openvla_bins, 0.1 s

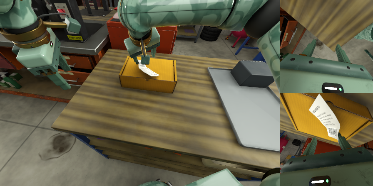R 21 -152 450, 14 19 97, -92 39 5, 66. L -231 -52 327, -5 51 86, 30 83 -48, 65. Base. Head -16 50. Camera 379, 0 -64 -77

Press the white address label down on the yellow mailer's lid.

133 128 130 113 132 149 154 128 128 128 128 128 128 151 128 128 128 128 128
